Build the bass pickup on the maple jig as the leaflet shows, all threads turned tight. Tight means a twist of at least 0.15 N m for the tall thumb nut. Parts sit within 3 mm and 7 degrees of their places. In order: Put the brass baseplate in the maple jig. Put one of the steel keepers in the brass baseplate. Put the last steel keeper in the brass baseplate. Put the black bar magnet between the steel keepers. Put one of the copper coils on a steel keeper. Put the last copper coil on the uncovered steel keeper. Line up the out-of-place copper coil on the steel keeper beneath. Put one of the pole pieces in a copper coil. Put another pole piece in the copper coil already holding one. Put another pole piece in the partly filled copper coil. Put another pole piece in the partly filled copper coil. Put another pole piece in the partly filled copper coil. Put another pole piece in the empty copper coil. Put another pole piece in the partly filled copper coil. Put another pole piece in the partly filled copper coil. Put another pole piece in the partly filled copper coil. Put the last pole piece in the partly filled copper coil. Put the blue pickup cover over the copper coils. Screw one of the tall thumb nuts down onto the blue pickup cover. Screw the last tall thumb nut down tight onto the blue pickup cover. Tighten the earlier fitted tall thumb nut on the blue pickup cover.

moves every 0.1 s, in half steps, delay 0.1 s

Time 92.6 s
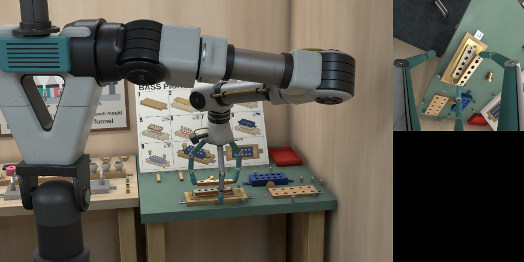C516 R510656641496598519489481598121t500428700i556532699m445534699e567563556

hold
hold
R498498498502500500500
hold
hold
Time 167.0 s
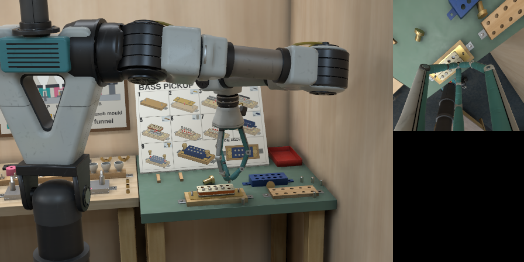C516 R519651644500600500545500411004t500491698i507504699m493505699e565563567

hold
Ri484492493m515489493
hold
hold
hold
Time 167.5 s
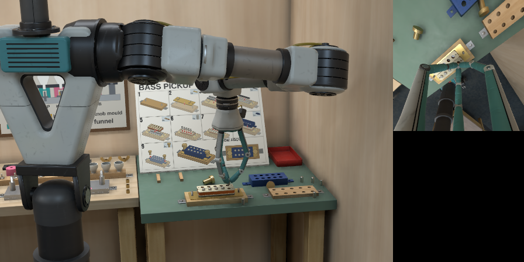C516 R519652644500600500545499411004t500491698i507504699m492504699e565563567

hold
hold
hold
R498498500
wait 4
R498504498
R500510500502500500500
R500516500
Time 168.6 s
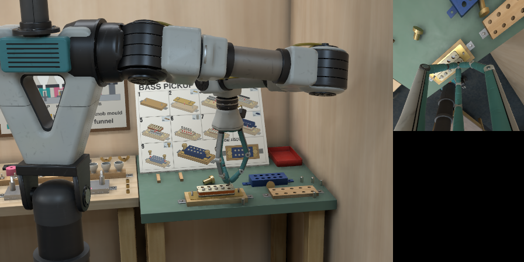C516 R519652645500600500545499411004t500491698i507504699m492504699e565563568

R500516500
R500514498e500498500
R498512498
hold
hold
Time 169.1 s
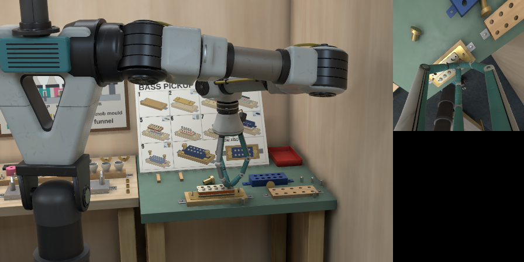C516 R519655645501600501545500411004t500492698i507504698m492504699e565563568

hold
hold
Rt500509497i485490493
hold
hold
R498502498
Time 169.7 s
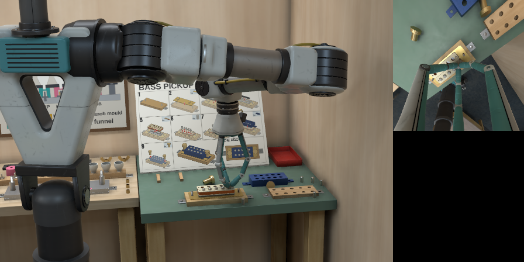C516 R519655645501600501545500411004t500492698i507504698m492504699e565563568

R498498498
R497496496
R497496496
R497498494t500510497i485492493m516490492
R497502496
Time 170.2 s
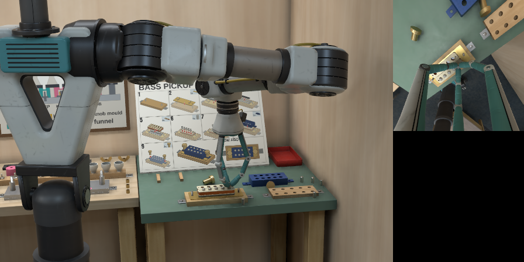C516 R519654645501600500545500411004t500491698i507503698m493504698e565563568

R497506496
R497508496
hold
R498506498
hold
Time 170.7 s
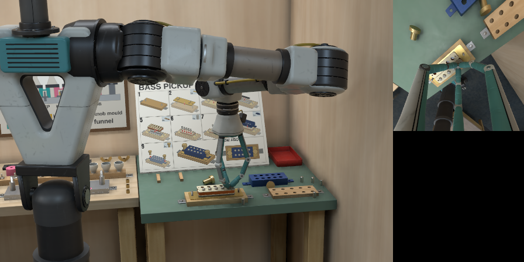C516 R519656644500600500545500411004t500490698i507503698m493504698e565563568

hold
hold
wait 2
Rt500506498i492496497m508495497
Rt500499500i500500501m500500501
Ri501500500m499500500
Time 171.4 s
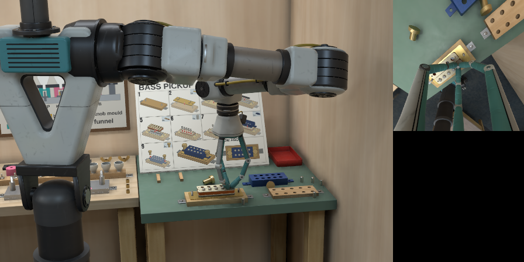C516 R519656644500600500545500411005t500490698i507503698m492504699e565563568

Rt500498500i501501500m499501500
Rt500498500i501501499m499501499
Rm499501500
Ri502501500m498501500
Rt500499500i503502500m497501500
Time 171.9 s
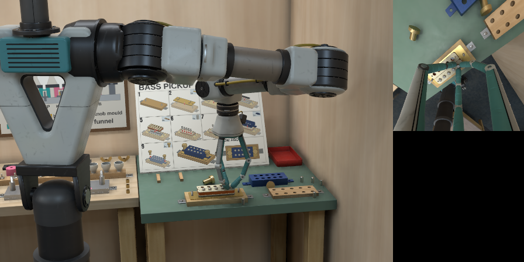C516 R519656644500600500545500411011t500487699i510505698m490506699e565563568

Rt500499501i503502501m497501501
Rt500498501i502502501m498501501
hold
hold
R498476498
R500456498500504500500
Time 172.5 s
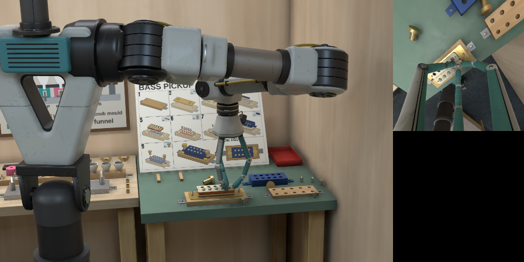C516 R519655644500600500545500411017t500485700i513507699m487507700e565563568

R513444506500522500500
R527446513500542498500
R543458524502562498500
R553472531502574498500
R559484532502582500500
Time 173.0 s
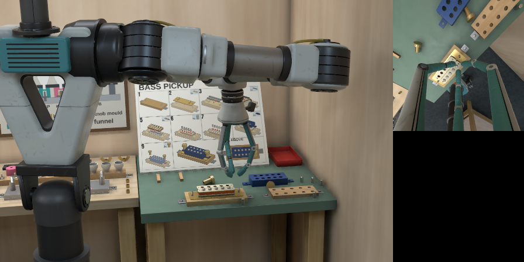C516 R526646648501600501513500401017t500485700i513507699m487507700e566560567

R561492531502586500500
R561494533504586499500
R561496533504588499500
R561496533504588499500e499496506
R561496533504588499500
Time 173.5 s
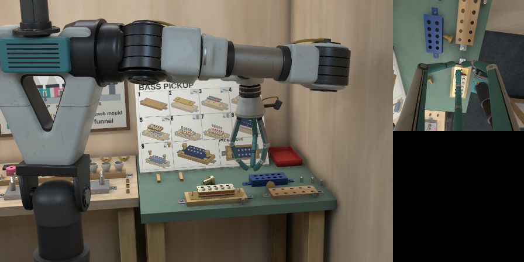C516 R538646655502600501459502409017t500485700i513507699m487507700e565560567

R561498533504586499500
R561498533506586499500
R562496535506588499500
R563496533506588501500
R563496533504588501500
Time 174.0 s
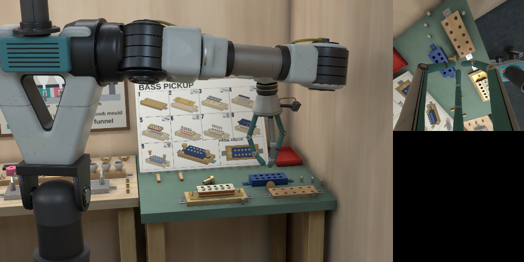C516 R552646663503600503411504454017t500485700i513507699m487507700e565561570

R563498533504588501500
R561498533504586501500
R559498534504586501500e492504524
R557500532506582501500e493504526
R555504530506578501500e491506530
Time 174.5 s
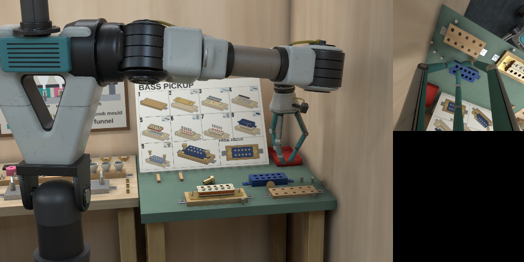C516 R565646670503600504401503512017t500485700i513507699m487507700e563562574

R550510527504572501500
R547518524504566501500
R539530521504556501500
R532540516504546499500
R521546512502530500500
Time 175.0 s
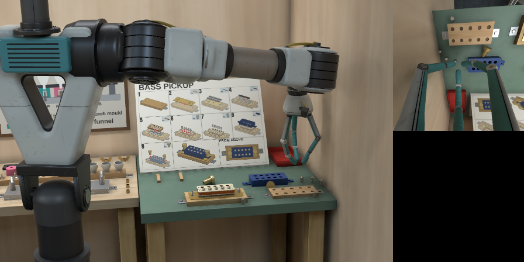C516 R573651674504600505413501549017t500485700i513507699m487507700e561565579

R511544506
R504532501
hold
hold
hold
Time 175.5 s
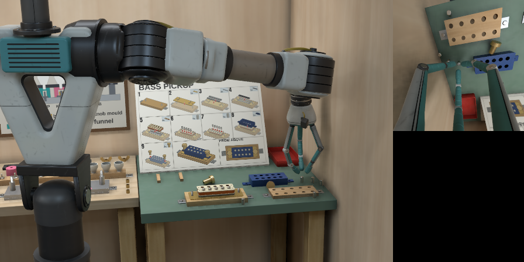C516 R575657676504600505416501555017t500485700i513507699m487507700e560567581

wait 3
R496510499502500500500
R496524501
R496532501
R498528500
R498516500
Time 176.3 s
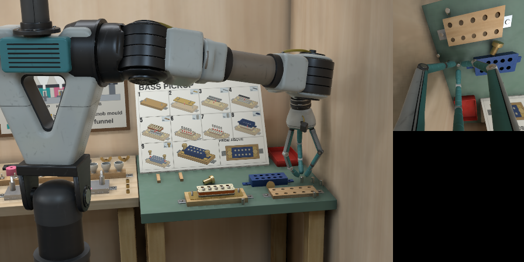C516 R575661676504600506416500555017t500485700i513507699m487507700e559569582

hold
R498502498
hold
R498498498
hold
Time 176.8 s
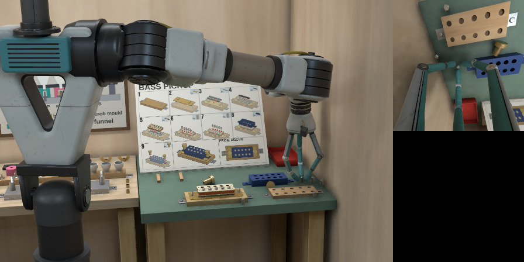C516 R575663676504600506416500555017t500485700i513507699m487507700e559570582

Rt500505500i496498500m505498500
hold
Rt500505500i496498500m504498500
Rt500504499i496497499m505497499
Rt500507497i491495496m509494496
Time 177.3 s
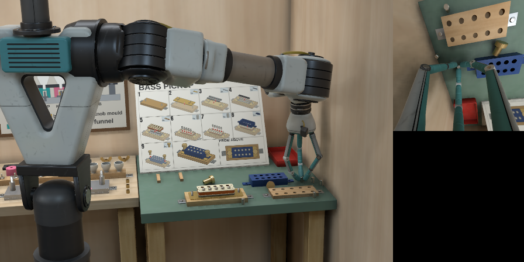C516 R575663676504600506416500555006t500490700i509505699m492505700e559570582

hold
Rt500506498i492496497
Rt500507498i492496497m508495497
hold
Ri492495497
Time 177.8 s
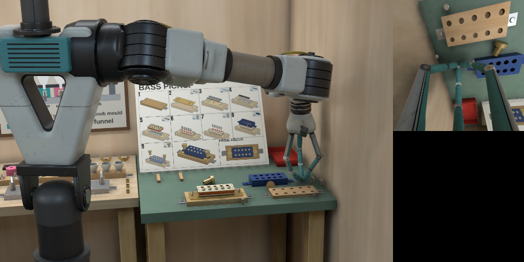C516 R575663676504600506416500555005t500491699i508505699m492505699e559570582

Rm509495496
Rt500506498
hold
hold
R498478498t500510497i487493495m513492495
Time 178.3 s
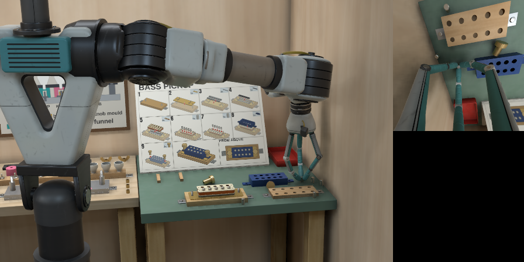C516 R575663676504600506416500555005t500491699i508504699m493505699e559570582

R495456497t500513495i483491493m516490493
R484428493m517490492
R466414484
R436418473i483490493e518466474
R408436464498500500500
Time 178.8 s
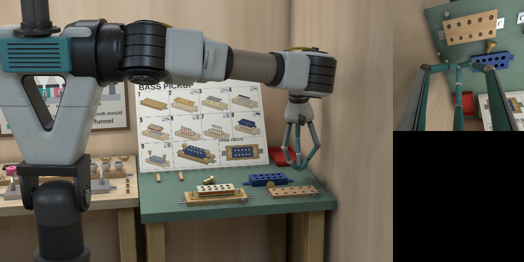C516 R569650674505600506416501555004t500492699i508505699m493505699e562565578

R386462456
R375482450
R368492450496500503500
R366496450
R364496450
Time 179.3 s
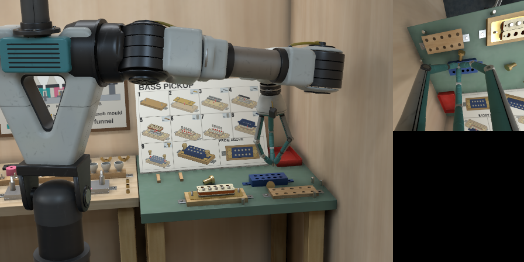C516 R544647665504600505416501555004t500492699i507505699m493505699e564563573

R364498450
R366498450498500502500
R366498448496500503500e496506511
R368498450
R371498451
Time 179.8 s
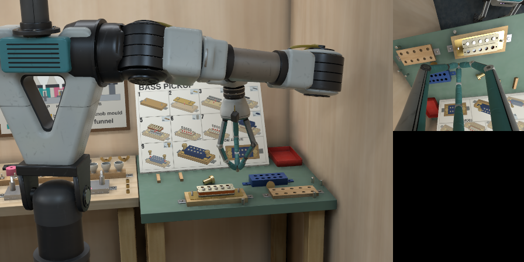C516 R518647655504600504416501555004t500492699i507505699m493505699e563565574

R382504455498500502500
R397512460
R423522472498500502500
R450528481
R473522489
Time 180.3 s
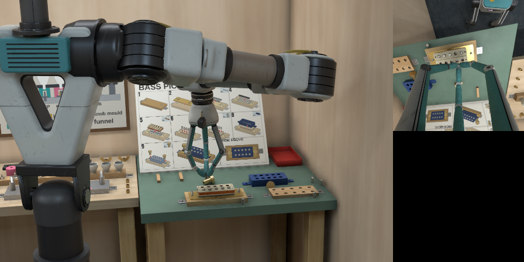C516 R501650649503600503416501555004t500492699i508505699m493505699e560569579

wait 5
R498498498
hold
hold
R498506498
R499512496t500512496i482490492m517489492
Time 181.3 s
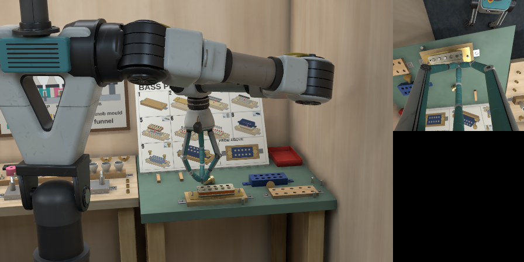C516 R500652648502600503416500555004t500492699i508505699m493505699e560570579

R499516496
R500516498
R500514498
R498512498
hold
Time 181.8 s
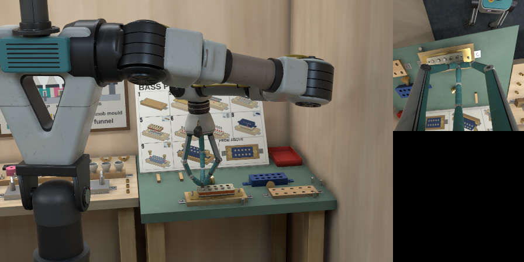C516 R501655648502600503416500555004t500492699i507504699m493504699e560571579

hold
hold
hold
hold
hold
hold
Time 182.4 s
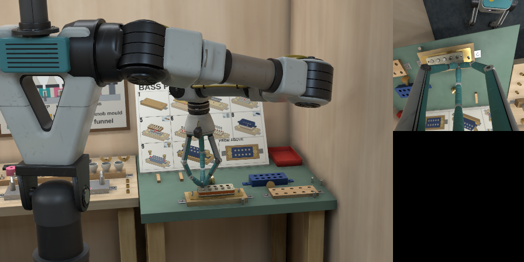C516 R501655648502600503416500555004t500492699i507505698m493504699e560572579

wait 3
R498504498
R498502500
R496502501
R494502499
R493502495
R495502493
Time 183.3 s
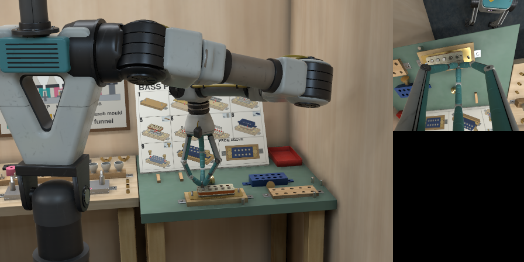C516 R500655649502600503416501555004t500492699i507504698m493504699e560572580

R496502491
R498502490
R500502492
R503502493
Ri484490493m518491492
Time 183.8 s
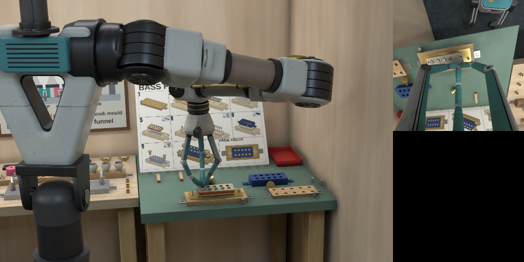C516 R500655648502600503416500555004t500492699i507505698m493504699e560571579

R504502497
R504504499
R502504502
R500502502
R499502504
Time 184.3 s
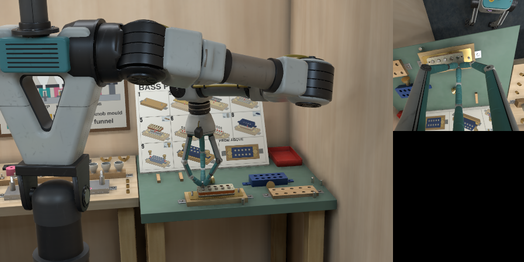C516 R501655648502600503416500555004t500492699i507505699m493505699e560571579

R496502503
hold
R496504499
R497506494
hold
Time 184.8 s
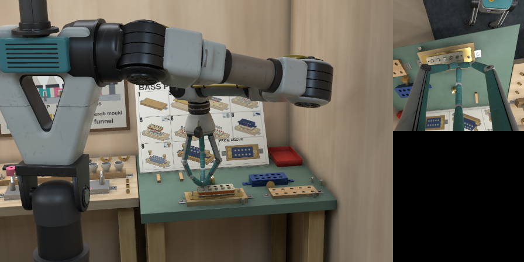C516 R501655648502600502416501555004t500492699i507505699m493505699e560572579

hold
hold
hold
hold
hold
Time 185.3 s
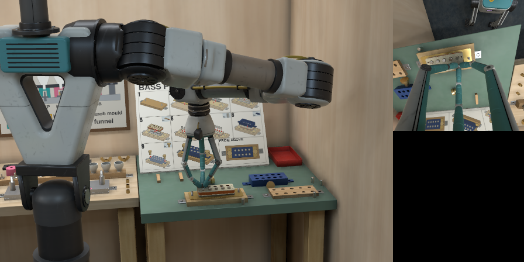C516 R501656648502600503416500555004t500492699i508504699m493505699e560572579

hold
Rt500506498i491495496m509494496
Rt500499500i500500501m500500501
Ri501500500m499501500
Rt500499500i501501500m499501500
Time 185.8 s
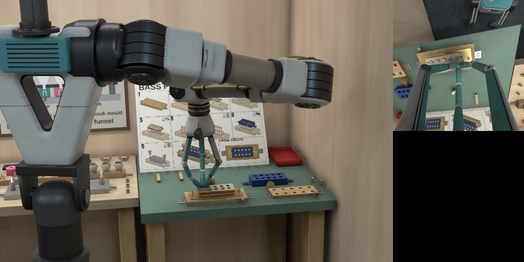C516 R501656648502600503416500555007t500491699i509505700m492506700e560572579

Rt500498500i501501499m499501499
Rt500497500i502501500m498501500
Rt500497500i503501500m497501500
Rt500497500m497501500
Ri502501500
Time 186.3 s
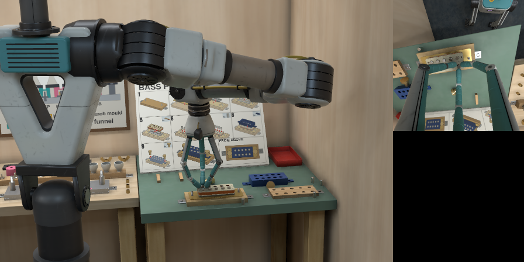C516 R501656648502600502416501555013t500487699i512507699m489507699e560572579

hold
Rt500499500m499500500
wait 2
R498478498
R501460496500502500500
R517450485505518503500
R537454471511536504500
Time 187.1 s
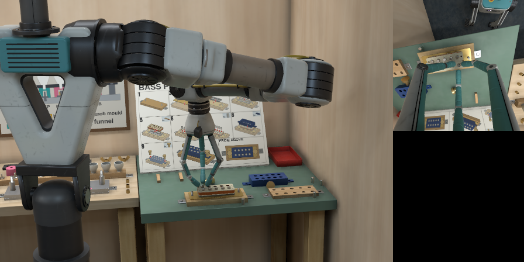C516 R501653648502600503417500555017t500485699i513507699m487508699e561570578

R559466458516554507500
R574480449518566509500
R581490446519572513500
R583498446519574515500
R578502449519570515500
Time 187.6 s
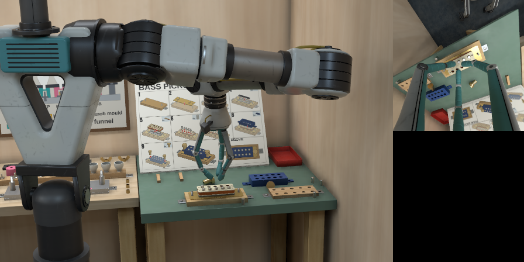C516 R515648639499599515449487585017t500485699i513507699m487507699e567560555

R572510452517564515500
R562522460515554515500
R549534470511546514500
R533542482508530509500
R517542493
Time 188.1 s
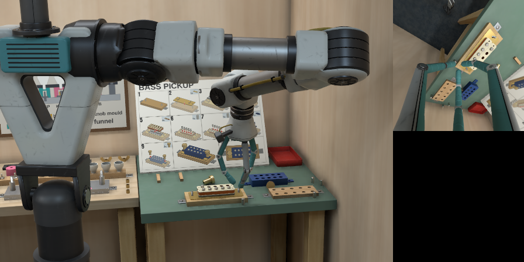C516 R527652633497597524484476596017t500485699i513507699m487507699e568549538

R506530497502506502500
hold
hold
hold
hold
